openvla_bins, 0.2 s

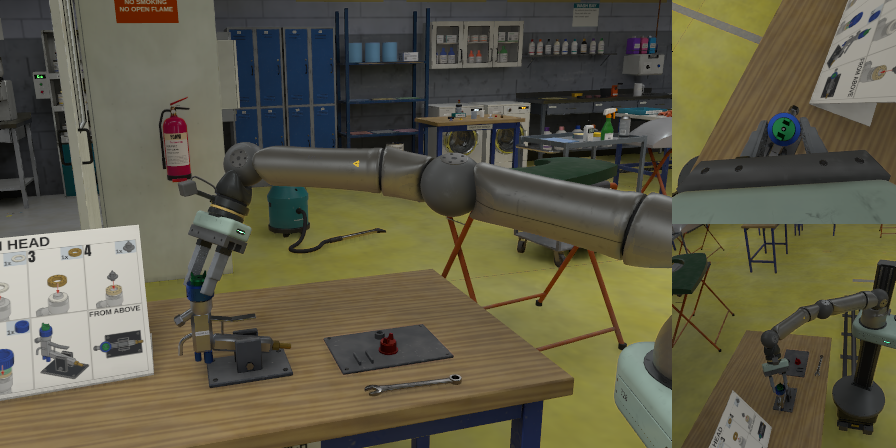R -234 103 1017, -34 93 -11, -70 -17 70, 45. Base. Camera 1383, -2 -97 -26

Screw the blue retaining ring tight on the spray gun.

128 128 128 129 159 136 80 128 128 128
